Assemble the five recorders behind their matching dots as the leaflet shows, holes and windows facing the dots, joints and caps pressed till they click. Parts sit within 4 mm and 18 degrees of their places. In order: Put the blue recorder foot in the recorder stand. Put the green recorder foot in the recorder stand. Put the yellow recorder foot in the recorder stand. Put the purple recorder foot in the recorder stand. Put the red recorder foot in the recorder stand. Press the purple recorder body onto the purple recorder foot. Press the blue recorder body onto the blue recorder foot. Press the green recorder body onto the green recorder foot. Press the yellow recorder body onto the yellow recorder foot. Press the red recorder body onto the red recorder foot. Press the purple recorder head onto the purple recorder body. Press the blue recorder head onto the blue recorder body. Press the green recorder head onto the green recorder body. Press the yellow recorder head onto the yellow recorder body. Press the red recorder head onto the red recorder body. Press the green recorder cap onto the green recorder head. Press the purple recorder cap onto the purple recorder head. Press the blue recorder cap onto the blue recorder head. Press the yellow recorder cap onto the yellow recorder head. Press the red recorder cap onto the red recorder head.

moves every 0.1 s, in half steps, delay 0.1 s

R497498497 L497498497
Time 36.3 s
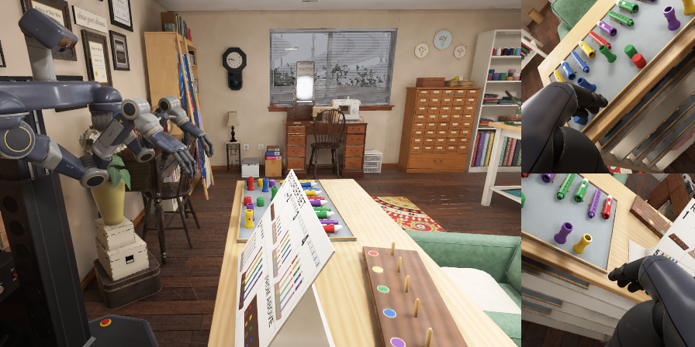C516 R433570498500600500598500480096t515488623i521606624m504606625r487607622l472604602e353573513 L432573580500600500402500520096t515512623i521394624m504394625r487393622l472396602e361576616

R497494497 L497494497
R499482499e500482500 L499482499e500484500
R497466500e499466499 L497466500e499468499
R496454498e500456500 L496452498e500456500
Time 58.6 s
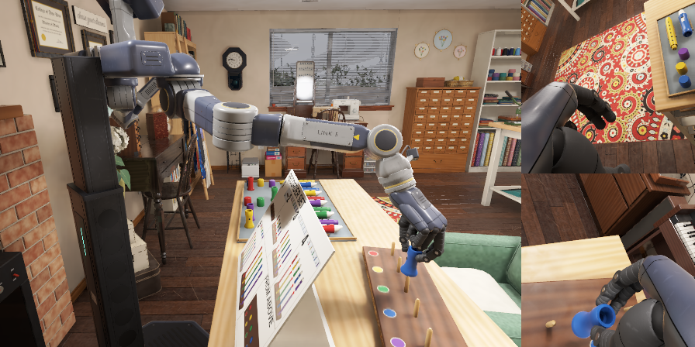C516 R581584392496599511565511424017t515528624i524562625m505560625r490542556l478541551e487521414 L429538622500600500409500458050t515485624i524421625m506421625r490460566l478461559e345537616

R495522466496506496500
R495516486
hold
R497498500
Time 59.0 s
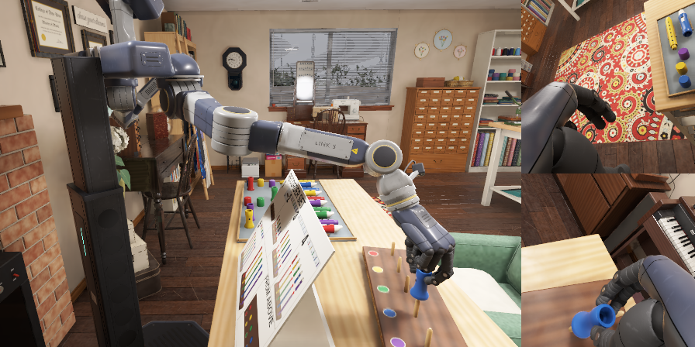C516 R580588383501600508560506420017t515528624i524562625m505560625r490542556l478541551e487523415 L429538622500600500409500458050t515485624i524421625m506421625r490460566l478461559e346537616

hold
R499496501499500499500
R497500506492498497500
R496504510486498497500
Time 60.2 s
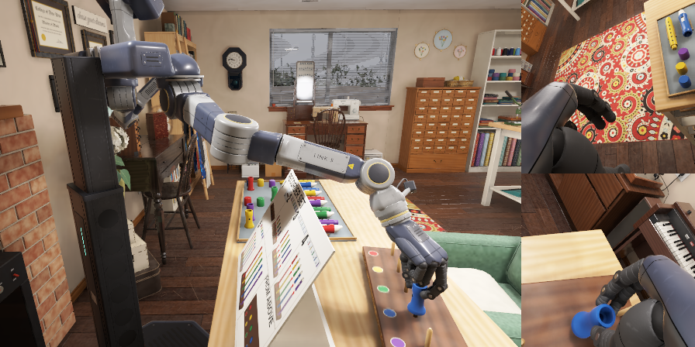C516 R580598384501600500560499420017t515528624i524562625m505560625r490542556l478541551e486527416 L429538622500600500409500458050t515485624i524421625m506421625r490460566l478461559e346537616

R497516500
R497510500
R497504500
hold
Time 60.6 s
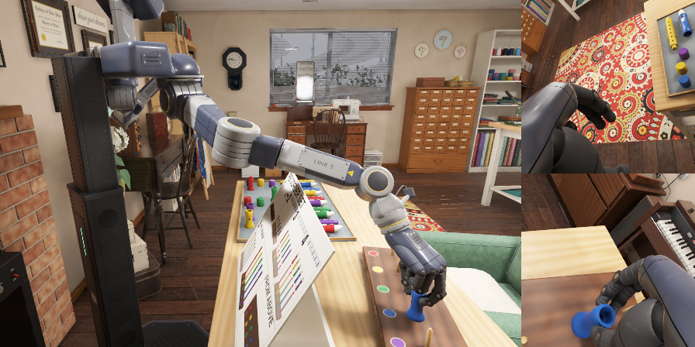C516 R580601384502600500560499420017t515528624i524562625m505560625r490542556l478541551e487529417 L429538622500600500409500458050t515485624i524421625m506421625r490460566l478461559e346537616

R497498500
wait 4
R497498503
hold
hold
R497496500t500513497i499492498m500494498
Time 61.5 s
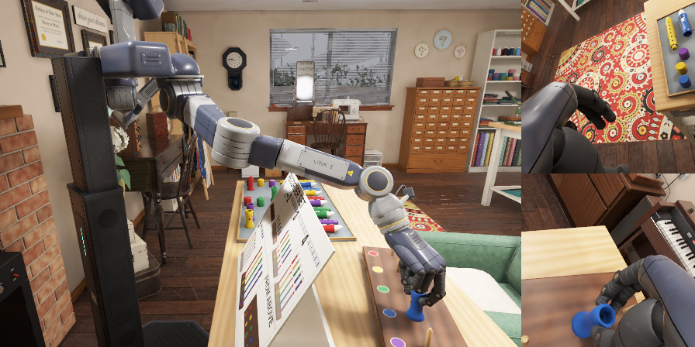C516 R580601384502600500560499420017t515528624i524562625m505560625r490542556l478541551e487529417 L429538622500600500409500458050t515485624i524421625m506421625r490460566l478461559e346537616

Rt500504499i500497499m500498499
R497496500t500499500i500501500m500501500
R497494500t500498500i500502500m500502500
Rt500497500i500503500m500503500
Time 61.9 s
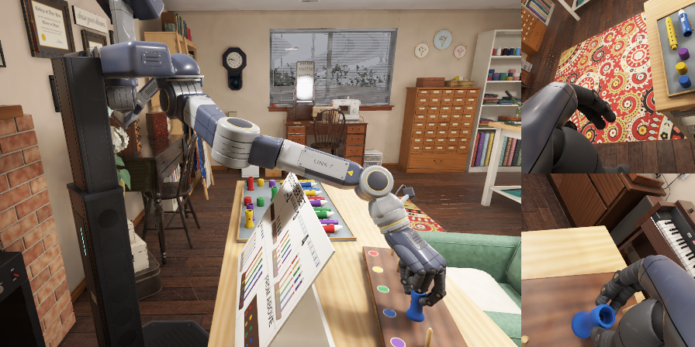C516 R580601384502600500560499420020t515527624i524563626m506561626r490542556l478541551e487529416 L429538622500600500409500458050t515485624i524421625m506421625r490460566l478461559e346537616

R497492500t500496500i500504500m500504500
R497476500t500489500i500512500m500514500r500500503l500499502e497480494
R497458506500498500500i500512500m500514500r500499504l500498505
R498454532503486506500t500494500r500500505l500499504
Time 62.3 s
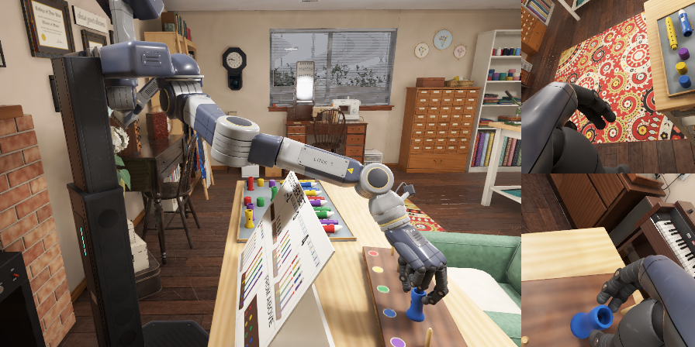C516 R580599384502600500560499420032t515521624i524569626m506568626r490542557l478541552e487527416 L429538622500600500409500458050t515485624i524421625m506421625r490460566l478461559e345537616

R500460564504474513500m501504500r500499504
R498470579505464517500r500500503l501500502
R498480588508458520500
R494486589508454520500r500500502l500500502e513488505
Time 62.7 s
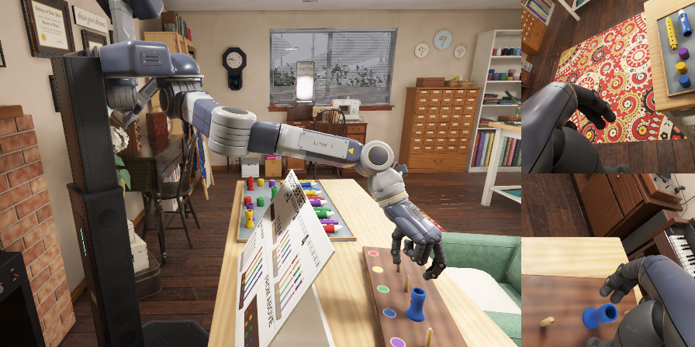C516 R580590396493600502573506432048t515515624i524578626m506578626r490541563l478540556e486523414 L429538622500600500409500458050t515485624i524421625m506421625r490460566l478461559e345537616

R492486590507452519500r500500502l500500502e507488504
R488488589507452516500e514494506
R487490587507452516500r500499501e514498509
R484492587508452514500r500499501e518498510
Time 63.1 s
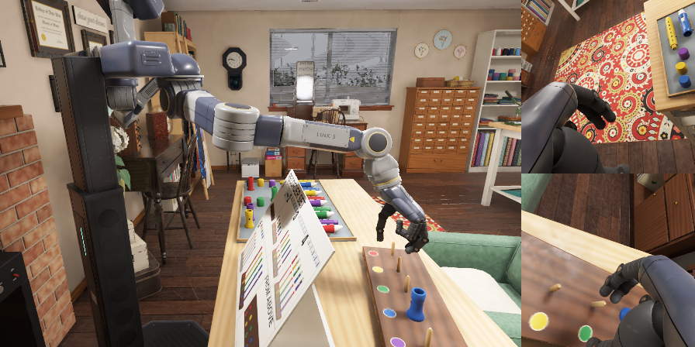C516 R578588416479598502591520463048t515515624i524578626m507578626r490541565l478540559e488521415 L429538622500600500409500458050t515485624i524421625m506421625r490460566l478461559e345537616

R484494587508452514500l501499501
R483492586507452513500
R480494586507452510500
R478494584508452509500
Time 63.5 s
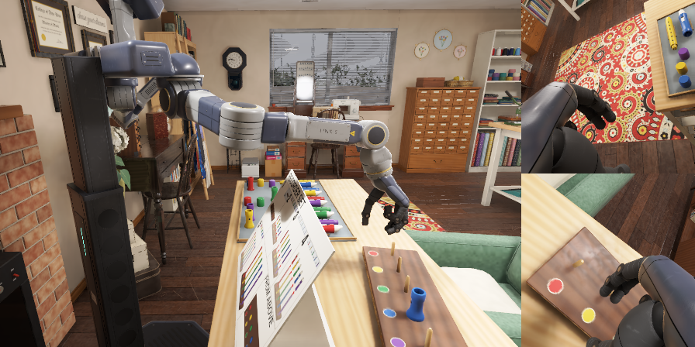C516 R575586435468595496595532499048t515515624i524578626m507578626r490540566l479539560e491521417 L429538622500600500409500458050t515485624i524421625m506421625r490460566l478461559e345537616

R478494584508450509500e519504517
R476496584507450507500e519502517
R474496583507450507500e522504520
R473496581508452506500e519510520
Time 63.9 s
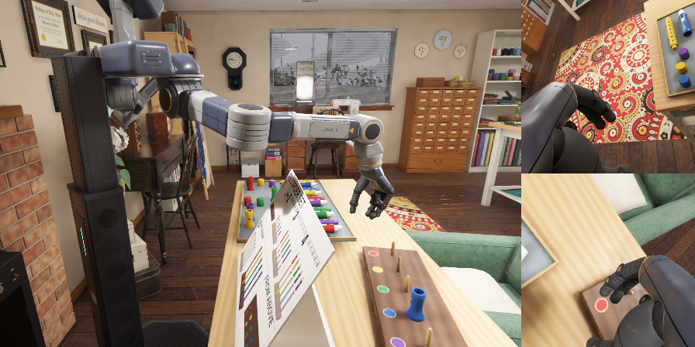C516 R571586454465593488586536536048t515515624i524578626m507578626r490540566l479539560e494522420 L429538622500600500409500458050t515485624i524421625m506421625r490460566l478461559e345537616

R473496581508452503500e521510522
R470496581508450503500e519510523
R469496580508450503500e522510526
R467498579508450503500e522512529
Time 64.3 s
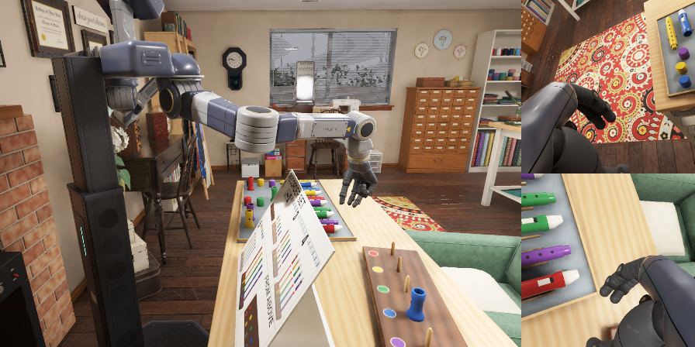C516 R565585472468593481564536567048t515515624i524578626m507578626r490540566l479539560e499524425 L429538622500600500409500458050t515485624i524421625m506421625r490460566l478461559e345537616

R467498579510450502500e523510530
R466498577511450500500e523506530
R464498576508450500500e522512534
R463498574508452500500e522514537
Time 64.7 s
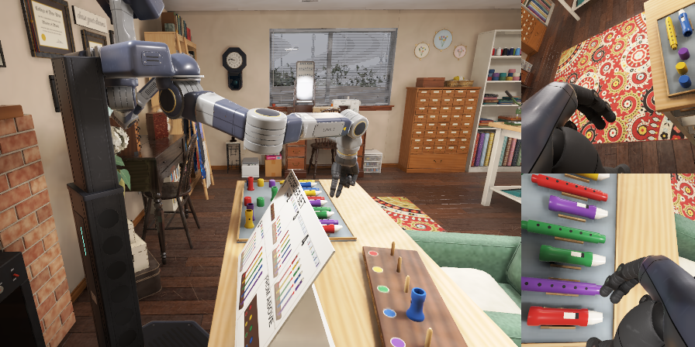C516 R559585489476594476533531589048t515515624i524578626m507578626r490540566l479539560e504526431 L429539622500600500409500458050t515485624i524421625m506421625r490460566l478461559e345537616

R463500574511452500500e522512537
R462500573511450500500e522510540
R460498571513450499500e522512543
R459500570513452499500e520512544
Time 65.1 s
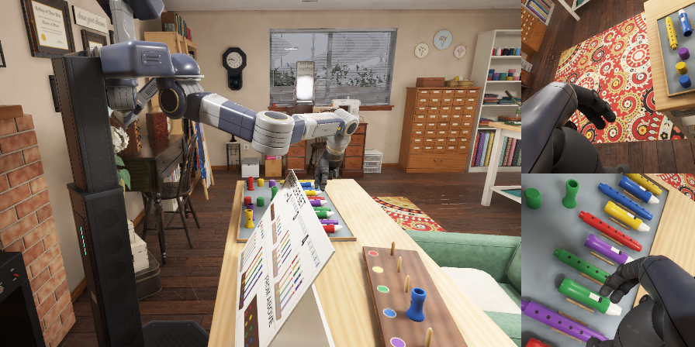C516 R551585506485596476497524597048t515515624i524578626m507578626r490540566l479539560e509528439 L429538622500600500409500458050t515485624i524421625m506421625r490460566l478461559e345537616

R459502570513452499500e520512547
R458502568513450499500e520512553
R455502568513450499500e517510553
R456502567514452500500e516508554
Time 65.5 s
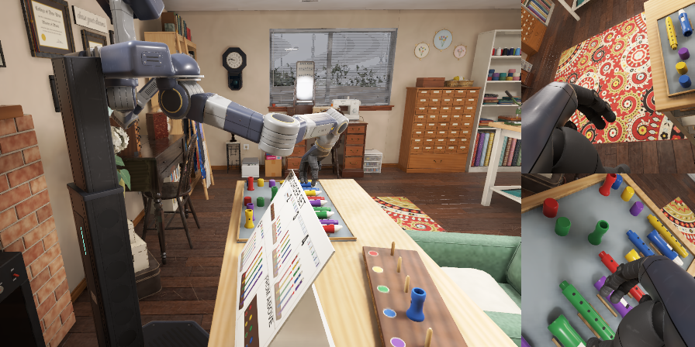C516 R543586522494598481461515591048t515515624i524578626m507578626r490540566l479539560e513531449 L429538622500600500409500458050t515485624i524421625m506421625r490460566l478461559e345537616

R455504566516452502500
R453506564516452502500
R451508561516454502500
R445510567516458502500e506510561
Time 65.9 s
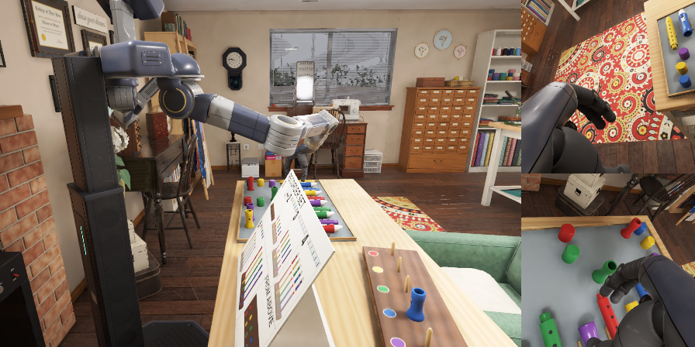C516 R534587538499600491430506571048t515515624i524578626m507578626r490540566l479539560e516534461 L429538622500600500409500458050t515485624i524421625m506421625r490460566l478461559e345537616

R439514569513464502500e504508562
R438522568507478502500e499512557
R441526560
R457530542
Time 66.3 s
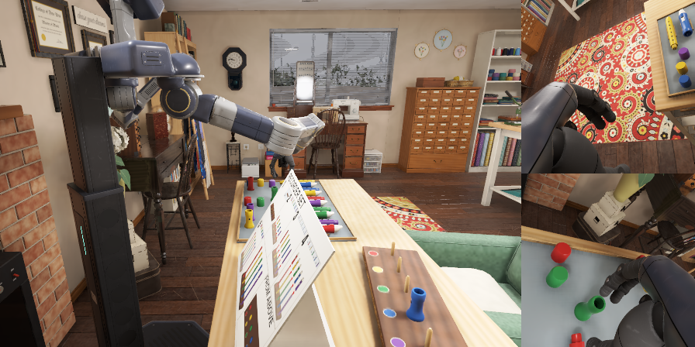C516 R521591553499600500414499550048t515515624i524578626m507578626r490540566l479539560e516536474 L429539622500600500409500458050t515485624i524421625m506421625r490460566l478461559e345537616

R474530522
R487518507
R494504500501500499500
hold
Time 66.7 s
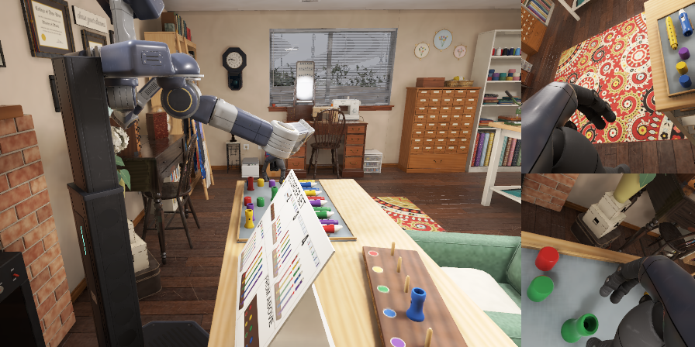C516 R515596560499600500414499550048t515515624i524578626m507578626r490540566l479539560e515540478 L429539622500600500409500458050t515485624i524421625m506421625r490460566l478461559e345537616

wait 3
R500500497
hold
R500498497
R500498497
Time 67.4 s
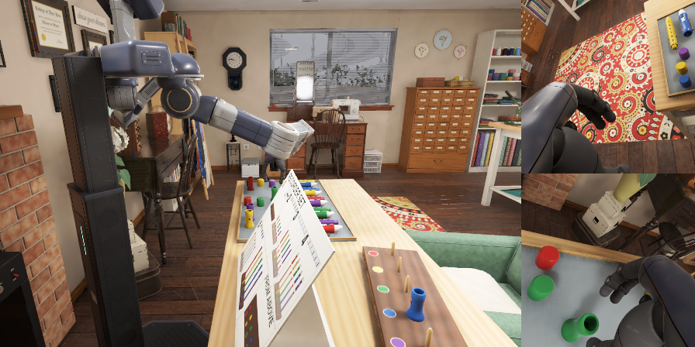C516 R515596560499600500414500550048t515515624i524578626m507578626r490540566l479539560e515540478 L429538622500600500409500458050t515485624i524421625m506421625r490460566l478461559e345537616

hold
R499502499t500505500i500495500m500495500
R500514497i500494500m500494500
R499526496500502500500t500505500i500494500m500494500
R499532496t500505500i500494500m500494500
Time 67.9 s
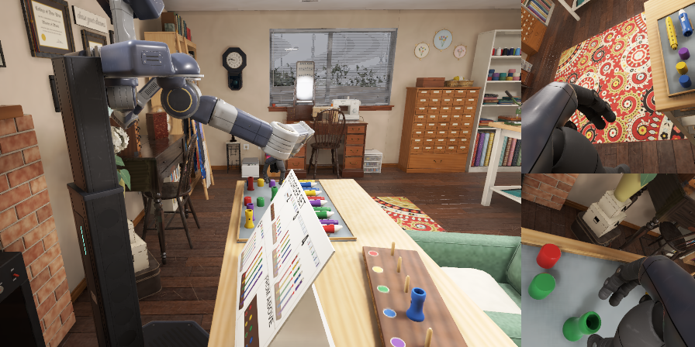C516 R515599560499600500414500550039t515519625i524573626m507573626r490540566l479539560e515540478 L429538622500600500409500458050t515485624i524421625m506421625r490460566l478461559e345537616

R500532497i500494500m500494500
R499524499t500504500i500494500m500494500
R499514499t500505500i500494500m500494500e501498504
R499506499t500505500i500494500m500494500e503496503
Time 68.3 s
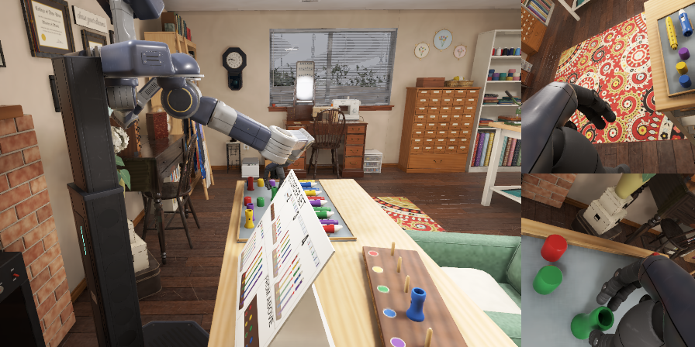C516 R515605560499600500414499551026t515524625i524565626m506566626r490540566l479539560e513544479 L429539622500600500409500458050t515485624i524421625m506421625r490460566l478461559e345537616

R499502499t500505500i500494500m500494500
Rt500501500i500493500m500499500
R500502497t500506499i499497499m500497499
Rt501513497i498496498m499494497r500500498l500500498
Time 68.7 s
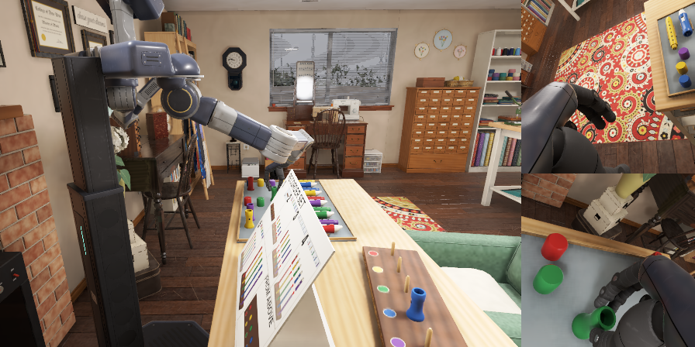C516 R515605560499600500414500551020t515525625i525560626m507562626r490540566l479539560e513543479 L429538622500600500409500458050t515485624i524421625m506421625r490460566l478461559e345537616

R500500497t502519494i498494497m499492496r500500497l501500497
R499498499t502519494i499493497m499491496r500500497
R499496499i499492497r500500497l501500497
R499490499t502517495m500491496r500500497
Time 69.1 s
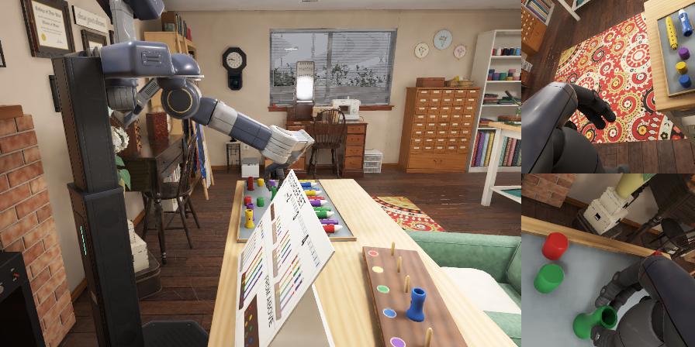C516 R515606559499600500414500551017t515528624i524560625m506562626r490540563l479539557e513543479 L429539622500600500409500458050t515485624i524421625m506421625r490460566l478461559e345537616

R499482499r500500497l500500498
R499468499r500500497l500500498
R499454499
R499442499t501517495r500501497l500501498
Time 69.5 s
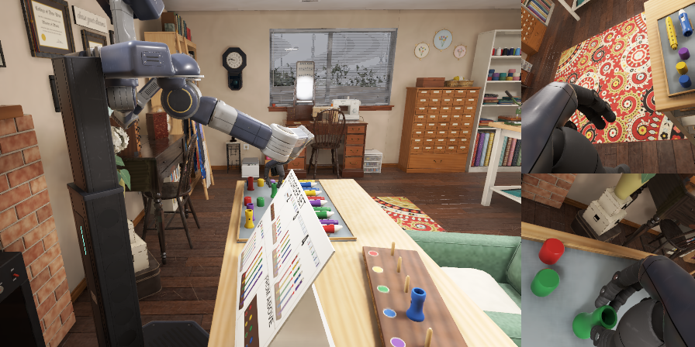C516 R515601560500600500414500551017t515528624i524560625m506562625r490540559l479539554e514542478 L429538622500600500409500458050t515485624i524421625m506421625r490460566l478461559e345537616

R499436499e513468496
R497446497
R499460496r499501499l500501499
R500480497500500500500
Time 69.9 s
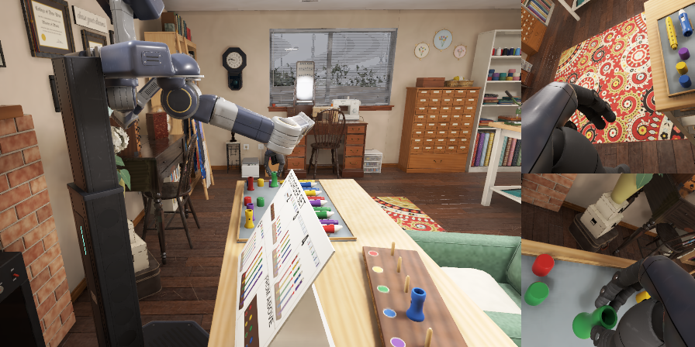C516 R515589559500600500414500551017t515528624i524560625m506562625r490541557l479540552e516536477 L429538622500600500409500458050t515485624i524421625m506421625r490460566l478461559e345537616

R499494499
Rr500502499l500501499
hold
R500498494
R509492478
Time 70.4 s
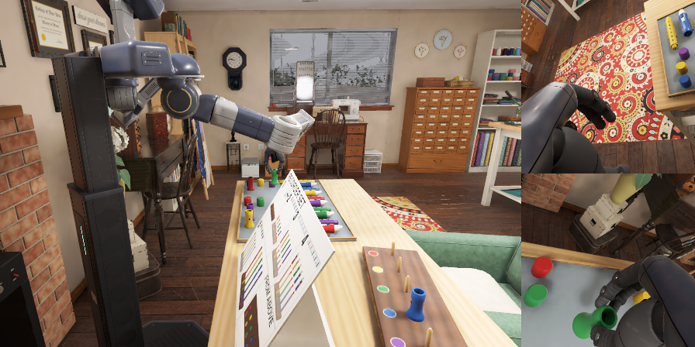C516 R515587560500600500414500551017t515528624i524560625m506562625r490543556l478542551e517536477 L429539622500600500409500458050t515485624i524421625m506421625r490460566l478461559e345537616

R518488458499502499500
R522488445494516497500
R525490440487532495500e498488443
R527492435482540495500e497480439
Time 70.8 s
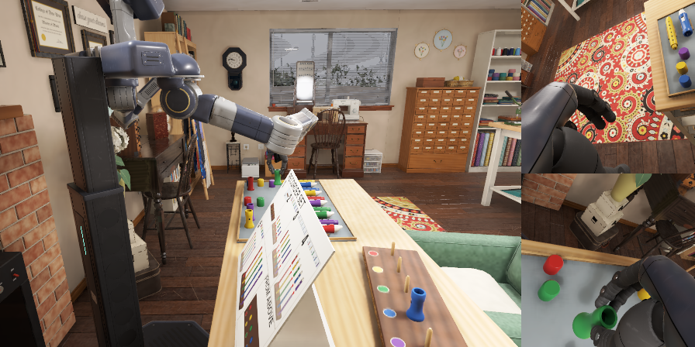C516 R518585552501600498417502555017t515528624i524560625m506562625r490543556l478542551e516535469 L429539622500600500409500458050t515485624i524421625m506421625r490460566l478461559e345537616

R528492434480544494500e494482439
R531494434483548494500e490486440
R531492434483548494500e488484445
R530494433485548495500e487480446
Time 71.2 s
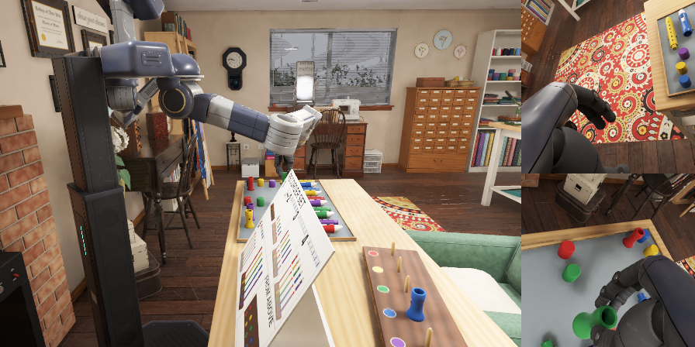C516 R525584537502599484440514579017t515528624i524560625m506562625r490543556l478542551e515532455 L429538622500600500409500458050t515485624i524421625m506421625r490460566l478461559e345537616

R530494436485548495500e484484449
R531494434485548495500e483486453
R530494433487548495500e481484454
R530494433487548495500e480484456
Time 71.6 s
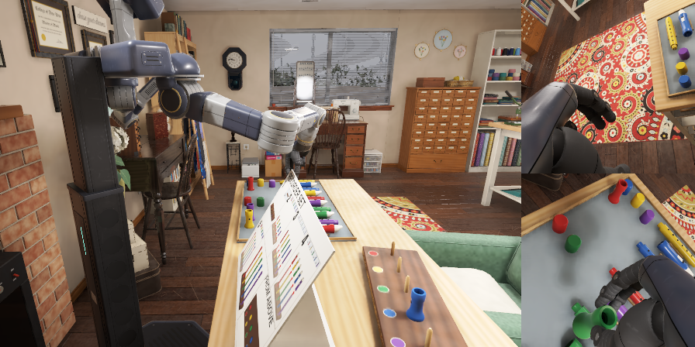C516 R532582522497596472473526593017t515528624i524560625m506562625r490543556l478542551e511528443 L429538622500600500409500458050t515485624i524421625m506421625r490460566l478461559e345537616

R531494434487548495500e478484457
R530496436490550496500e477484458
R530496433490550496500e477482461
R530494433490548496500
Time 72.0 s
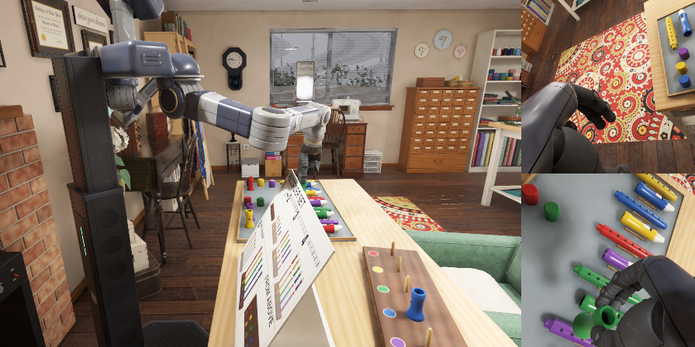C516 R538582507488594467510534593017t515528624i524560625m506562625r490543556l478542551e505525433 L429539622500600500409500458050t515485624i524421625m506421625r490460566l478461559e345537616

R530494433490548496500
R530494433492550494500t500517495
R530496433492550494500
R530496433493550493500e478482474
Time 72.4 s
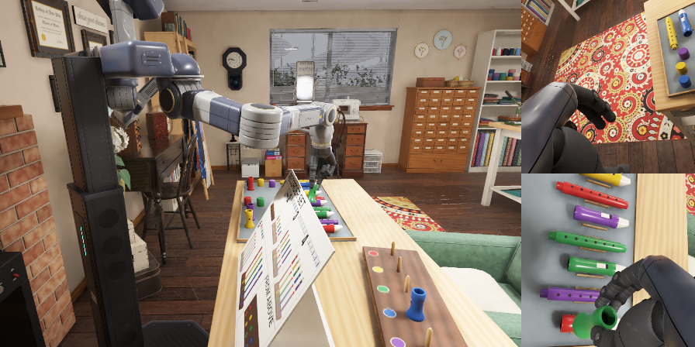C516 R545580492478592467545539580017t515528624i524560625m506562625r490543556l478542551e500522425 L429538622500600500409500458050t515485624i524421625m506421625r490460566l478461559e345537616

R531496431493550493500
R531494431494550494500
R528494431496548493500
R528496431495548491500
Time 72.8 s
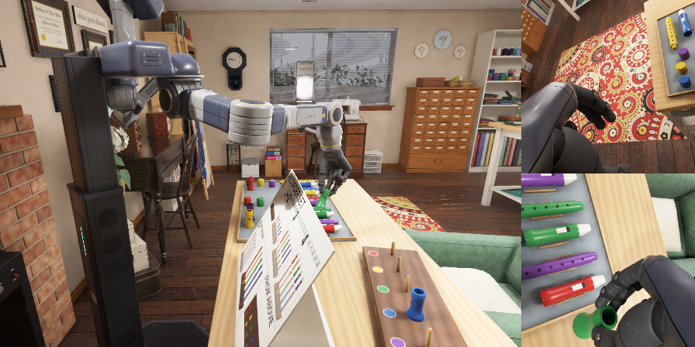C516 R552580478470592473573540555017t514528624i524560625m506562626r490543556l478542551e495519420 L429538622500600500409500458050t515485624i524421625m506421625r490460566l478461559e345537616

R528496431495550491500e483490486
R528496431495550491500e485488487
R528496431496550490500e486492488
R528496431496548490500e487494490
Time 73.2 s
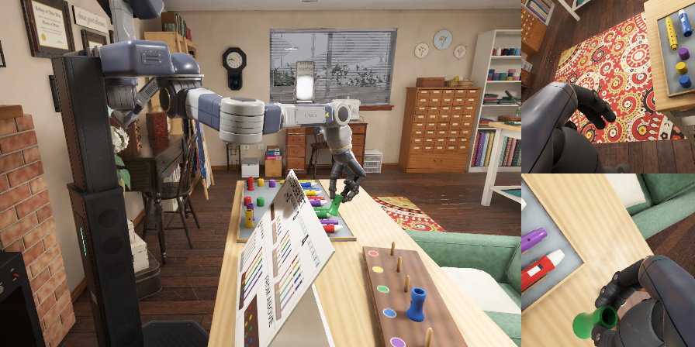C516 R558579463467593481591536522017t514528624i524560625m506562626r490543556l478542551e490518416 L429538622500600500409500458050t515485624i524421625m506421625r490460566l478461559e345537616

R527496430496548490500e489494491
R528496431496548487500e492498494
R527498430496550487500e493500496
R527498430496550487500e500500500
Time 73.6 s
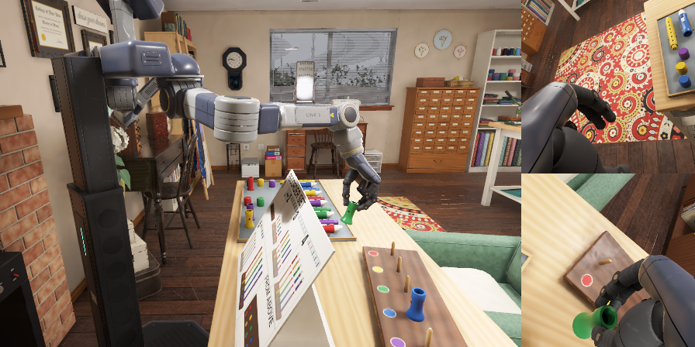C516 R565579448470595491595529486017t514528624i524560625m506562626r490543556l478542551e488517414 L429538622500600500409500458050t515485624i524421625m506421625r490460566l478461559e345537616

R527498430495548486500e500498500
R525498431496548484500e506500503
R525500431496548484500e503504503
R525502431496546484500e510508507
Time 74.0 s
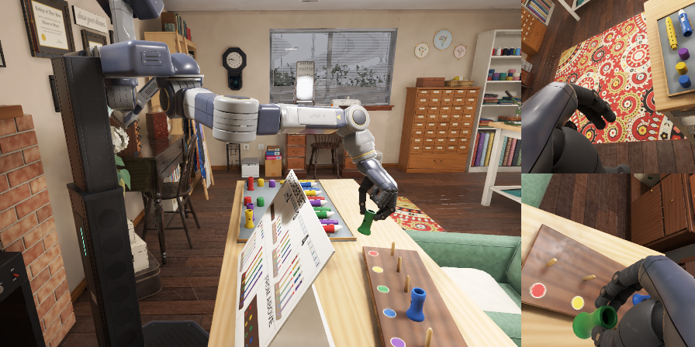C516 R572579432478598498585518450017t514528624i524560625m506562626r490543556l478542551e488517414 L429538622500600500409500458050t515485624i524421625m506421625r490460566l478461559e345537616

R527504430495546483500e511506509
R527506430493548481500t502517495e518504513
R527510433493546481500
R524516438495538483500
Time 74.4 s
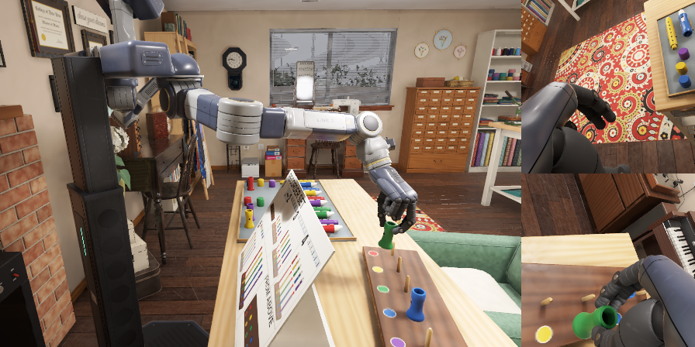C516 R578580417490600501563507422017t514528624i524560625m506562626r490543556l478542551e490518416 L429538622500600500409500458050t515485624i524421625m506421625r490460566l478461559e345537616

R521522447496530487500
R514528462496516493500
R506530477497504497500
R499520490
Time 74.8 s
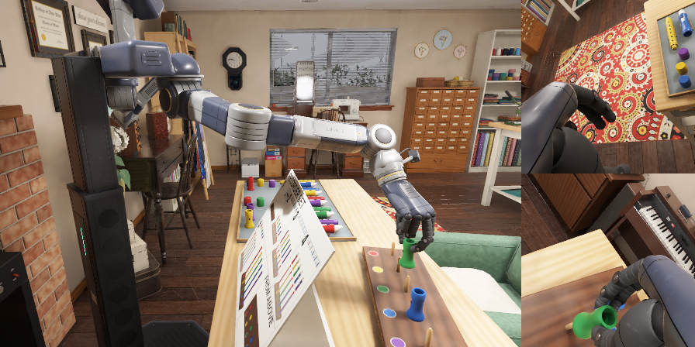C516 R584585405500600499544499410017t514528624i524560625m506562626r490543556l478542551e494522420 L429538622500600500409500458050t515485624i524421625m506421625r490460566l478461559e345537616

R499504499
hold
R497498500
hold
R499502501
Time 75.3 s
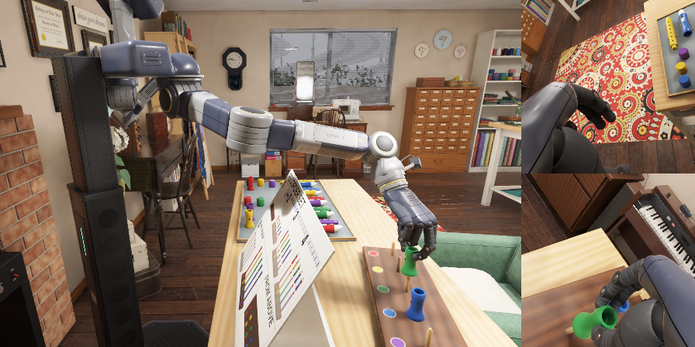C516 R584588404500600498544499410017t514528624i524560625m506562626r490543556l478542551e494524421 L429538622500600500409500458050t515485624i524421625m506421625r490460566l478461559e345537616

R497506503
R497512503
R497516500500502500500
R497518500
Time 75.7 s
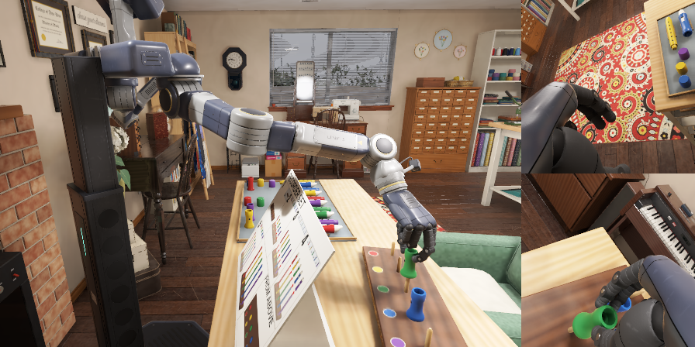C516 R584590404500600498544499410017t514528624i524560625m506562626r490543556l478542551e495525421 L429538622500600500409500458050t515485624i524421625m506421625r490460566l478461559e345537616

R499522501
R497526500t503517495e507506507
R497528500
R497524500
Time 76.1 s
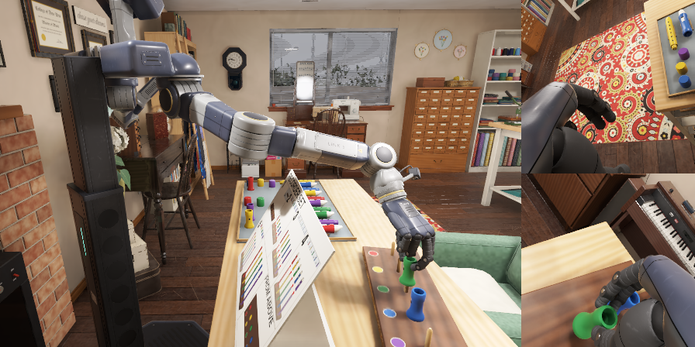C516 R584596404499600498543499410017t514528624i524560625m506562626r490543556l478542551e496527423 L429538622500600500409500458050t515485624i524421625m506421625r490460566l478461559e345537616

R497522500
R497516500
R497510500
hold
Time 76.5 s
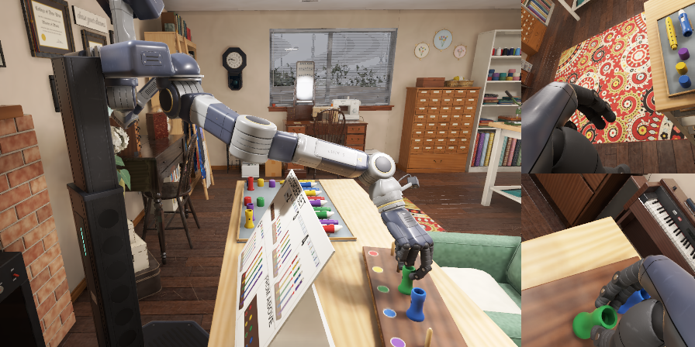C516 R584601404500600498543499410017t515528624i524560625m506562625r490543556l478542551e496529424 L429538622500600500409500458050t515485624i524421625m506421625r490460566l478461559e345537616

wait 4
Rt501509498i499496499m500495498
Rt500499500i500499500m500499500
R497498500t500499500i500501500m500501500
R497496500t500498500i500503500m500503500
Rt500497500i500504500m500504500
R499492499t500493500i500510500m500509500r500499502l500499501
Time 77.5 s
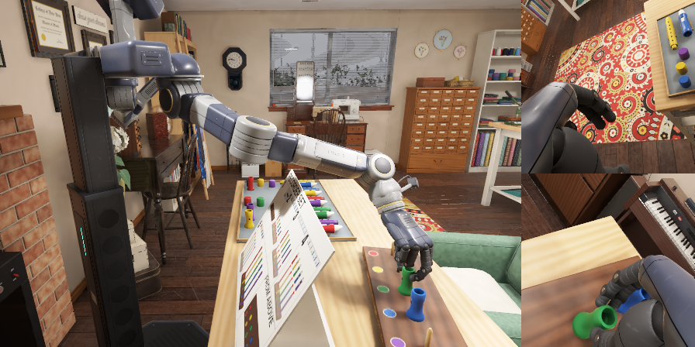C516 R584601404500600498543499410023t515526624i524563626m506565626r490543556l478542551e496529424 L429538622500600500409500458050t515485624i524421625m506421625r490460566l478461559e345537616

R497474500t500489500i500515500m500513500r500496504l501498505
R498458507t500492500r500499505l500499504
R510460540r500499503l501498504
R518472580r500500502l501499504e529486525
